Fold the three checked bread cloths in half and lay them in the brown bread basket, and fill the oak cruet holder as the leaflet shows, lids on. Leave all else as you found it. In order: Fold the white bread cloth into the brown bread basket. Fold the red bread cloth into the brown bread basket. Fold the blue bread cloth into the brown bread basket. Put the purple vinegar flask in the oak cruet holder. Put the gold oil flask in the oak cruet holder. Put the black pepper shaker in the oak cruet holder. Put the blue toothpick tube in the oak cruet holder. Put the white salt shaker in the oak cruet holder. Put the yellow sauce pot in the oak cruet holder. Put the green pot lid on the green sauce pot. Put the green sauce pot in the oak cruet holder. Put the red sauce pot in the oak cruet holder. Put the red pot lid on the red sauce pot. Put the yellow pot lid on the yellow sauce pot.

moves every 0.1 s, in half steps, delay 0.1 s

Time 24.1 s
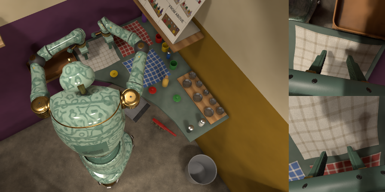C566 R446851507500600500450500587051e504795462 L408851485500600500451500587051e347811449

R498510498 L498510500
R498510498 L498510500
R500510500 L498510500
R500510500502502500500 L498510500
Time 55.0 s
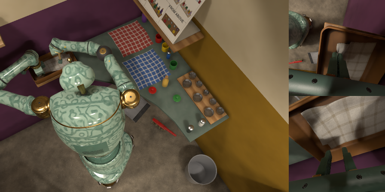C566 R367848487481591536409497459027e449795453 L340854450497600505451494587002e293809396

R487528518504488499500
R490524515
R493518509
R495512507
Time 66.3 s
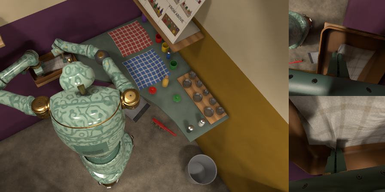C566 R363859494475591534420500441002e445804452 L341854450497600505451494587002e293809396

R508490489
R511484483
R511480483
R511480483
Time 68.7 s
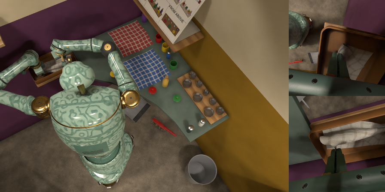C566 R375839473485595527413501450002e457785454 L341854450497600505451494587002e293809396

R511498481
R508498485
hold
hold
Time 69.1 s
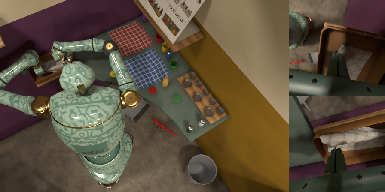C566 R378839469485595527413501450002e459784455 L341854450497600505451494587002e293809396

hold
R500504502
R501508506
R500514512
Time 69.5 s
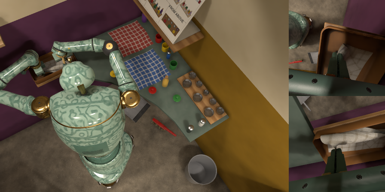C566 R378839469485595526413501450002e459784455 L341854450497600505451494587002e293809396

R502518516
R501520518502502502500
R499518518
R499516518
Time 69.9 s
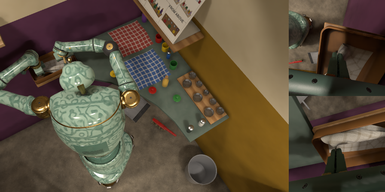C566 R378843473485595527413500451002e459786456 L341854451497600505451494587002e293809396

R499516520500502500500e497518504
R499516520498504500500e495520503
R499514522e491520503
R497514522500504502500e494512501
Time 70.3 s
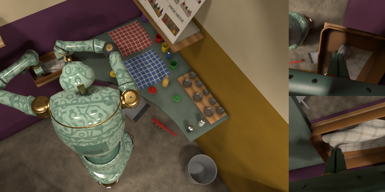C566 R377847477485595526412500453002e458790457 L341854450497600505451494587002e293809396

R497512522500506502500e492514501
R497510522500506500500e490512498
R497512522498506500500
R497512522498506502500
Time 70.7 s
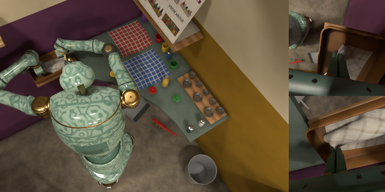C566 R377850482486596526410499456002e457793457 L341854451497600505451494587002e293809396

R497512522
R496512524500504500500
R497512522500506500500
R497512522498506500500
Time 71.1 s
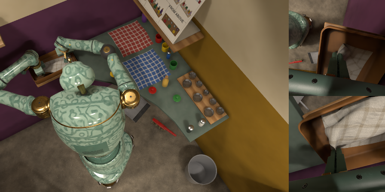C566 R376853487487596525409498459002e454796456 L341854451497600505451494587002e293809396

R497512522498506502500
R497508518
R498506514500502500500
hold
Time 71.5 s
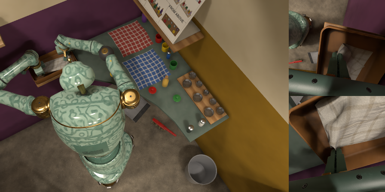C566 R375855491487596524408497462002e452798455 L341854451497600505451494587002e293809396

hold
R502498500502502500500
hold
hold
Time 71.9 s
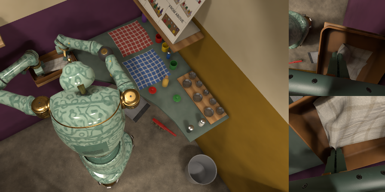C566 R375856492487596524407497463002e451799455 L341854451497600505451494587002e293809396

R500498500502500500500
R496498499504500501500
R490498498506500501500
R486498496508500501500
R484498496508500501500
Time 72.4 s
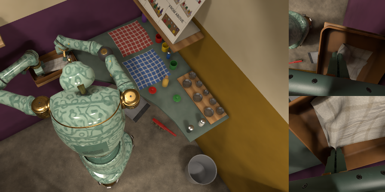C566 R373856492486595526407497463002e450799455 L341854451497600505451494587002e293809396

R484498496508500503500
R484500496506500503500
R486502496506500503500
R486502496506500501500
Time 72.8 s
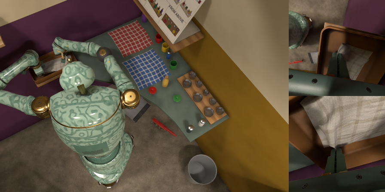C566 R370856491485594531407497463002e448799454 L341854450497600505451494587002e293809396

R487504494504500501500
R487506494
R488506496
R492506499
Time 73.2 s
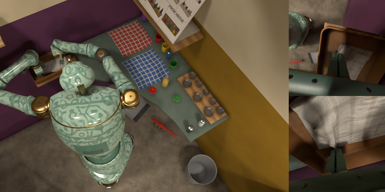C566 R367857490484593534407498463002e446800452 L340854450497600505451494587002e293809396

R494504497
R496502497
hold
hold
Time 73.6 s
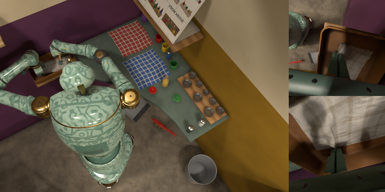C566 R366858490484593534407498463002e444801451 L341854450497600505451494587002e293809396

hold
R502500498
R503502496
R503504496
hold
